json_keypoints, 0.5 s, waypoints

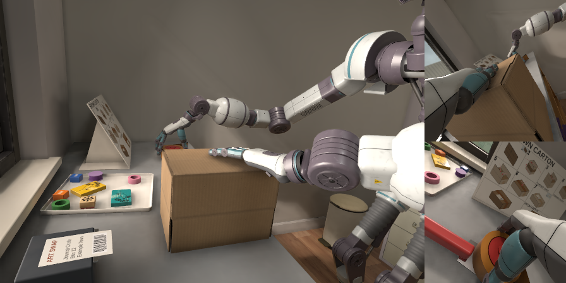R 771 -569 818, -1 0 -100, 98 -22 -1, 108, tips 22 -8 154, 30 122 156, 5 119 155. L 714 69 905, 18 -40 -90, -37 82 -44, 36, tips 74 -128 92, 37 -177 119, 6 -190 126. Base. Camera 997 587 1177, -33 -91 -25, -94 32 7
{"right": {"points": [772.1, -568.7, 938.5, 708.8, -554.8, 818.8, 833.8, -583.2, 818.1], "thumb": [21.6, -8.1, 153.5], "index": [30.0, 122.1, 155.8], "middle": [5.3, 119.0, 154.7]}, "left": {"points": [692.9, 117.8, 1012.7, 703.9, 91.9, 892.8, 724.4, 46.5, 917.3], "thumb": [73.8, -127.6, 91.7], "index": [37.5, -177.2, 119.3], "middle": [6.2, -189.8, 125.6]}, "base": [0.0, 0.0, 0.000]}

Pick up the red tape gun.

{"right": {"points": [770.4, -564.2, 958.2, 714.0, -555.5, 838.4, 825.5, -575.1, 838.0], "thumb": [21.6, 19.2, 157.7], "index": [29.4, 106.4, 158.6], "middle": [5.7, 106.7, 154.5]}, "left": {"points": [694.8, 116.3, 1004.1, 706.8, 88.6, 886.2, 722.0, 55.0, 902.5], "thumb": [70.1, -128.0, 92.7], "index": [37.1, -173.4, 123.6], "middle": [5.7, -180.7, 134.6]}, "base": [-0.1, -0.1, 0.000]}
